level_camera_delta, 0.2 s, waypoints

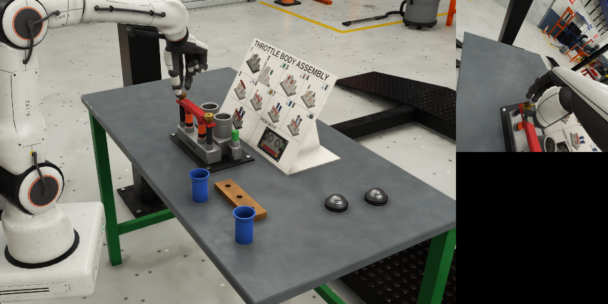R -142 583 1487, 1 100 4, 20 -4 98, 32, tips 22 40 177, 34 93 178, 9 94 178, -14 57 94, -30 55 85. Base. Camera 764, 0 48 88, 100 0 0

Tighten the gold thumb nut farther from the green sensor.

R501512500500500500499t500502500i500499500m500499500r500500500l500500500 B500500500
